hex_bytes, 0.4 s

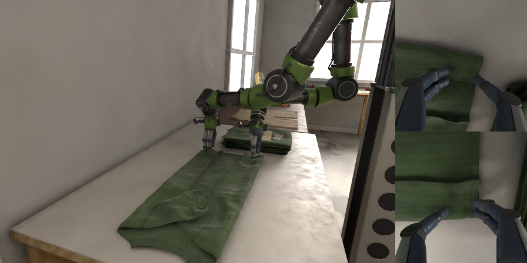R 255 386 1051, 1 100 0, 35 0 94, 44, tips 0 -31 145, 12 30 147, -12 30 147. L 68 386 1122, 0 100 0, 35 0 94, 43, tips 0 31 145, 12 -30 146, -12 -30 146. Base. Camera 431, 1 27 96, 100 -2 0

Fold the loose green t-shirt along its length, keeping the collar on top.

8027ED8B4800800800A608008008008008008008008008008007FD8B6800800800A86800800800800800800800800800800800800
